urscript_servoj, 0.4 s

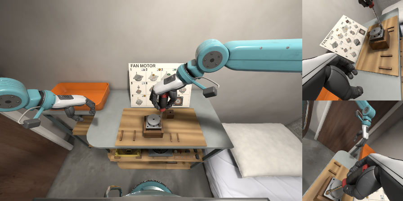R joints 114 39 -102 116 108 -48 -9, 399 -44 269, -1 0 -100, 14 99 0, 18, tips 15 29 124, 24 61 125, 6 62 124. L joints 119 86 -118 130 85 -48 5, 398 287 202, -1 -1 -100, -76 64 0, 31, tips 15 -24 124, 24 -70 125, 6 -70 125. Torso joints 319. Base. Head 0 47. Camera 144 0 574, 68 0 -73, 0 -100 0
servoj([1.9931, 0.6873, -1.7729, 2.0324, 1.8890, -0.8295, -0.1599]) # right
rq_move(208) # right
set_thumb([0.015, 0.029, 0.124]) # right
set_index([0.024, 0.061, 0.125]) # right
set_middle([0.006, 0.062, 0.124]) # right
servoj([2.0755, 1.4974, -2.0550, 2.2732, 1.4825, -0.8359, 0.0932]) # left
rq_move(173) # left
set_thumb([0.015, -0.024, 0.124]) # left
set_index([0.024, -0.070, 0.125]) # left
set_middle([0.006, -0.070, 0.125]) # left
set_torso([0.319])
set_base([0.000, 0.000, 0.0000])
set_head([-0.0003, 0.8228])

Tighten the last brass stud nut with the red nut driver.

servoj([1.7280, 0.4918, -1.4822, 1.6545, 2.1887, -1.3793, -1.1031]) # right
rq_move(249) # right
set_thumb([0.017, 0.043, 0.120]) # right
set_index([0.022, 0.055, 0.123]) # right
set_middle([0.006, 0.056, 0.122]) # right
servoj([2.0737, 1.4962, -2.0565, 2.2722, 1.4813, -0.8339, 0.0933]) # left
rq_move(174) # left
set_base([0.000, 0.000, -0.0001])
set_head([0.0019, 0.8241])
